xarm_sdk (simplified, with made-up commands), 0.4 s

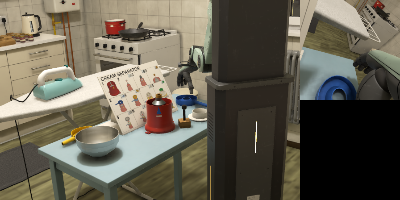R 785 -68 87, 0 0 -100, 100 9 0, 115, tips 19 -27 140, 27 140 140, 5 140 141, -16 140 137. Base. Camera -1189 544 723, 93 -19 -32, -22 -98 -5
arm.set_servo_cartesian([785.3, -67.6, 87.3, -179.9, -0.2, 95.3])
arm.set_gripper_position(850)
arm.move_thumb(19.2, -27.3, 139.7)
arm.move_index(27.1, 139.8, 140.3)
arm.move_middle(5.4, 139.5, 141.4)
arm.move_ring(-16.2, 140.1, 137.1)
base.move(0.0, 0.0, 0.0)

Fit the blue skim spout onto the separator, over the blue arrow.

arm.set_servo_cartesian([785.8, -67.5, 73.8, -180.1, -0.1, 95.2])
arm.move_thumb(19.3, -27.5, 139.6)
arm.move_middle(5.4, 139.9, 141.4)
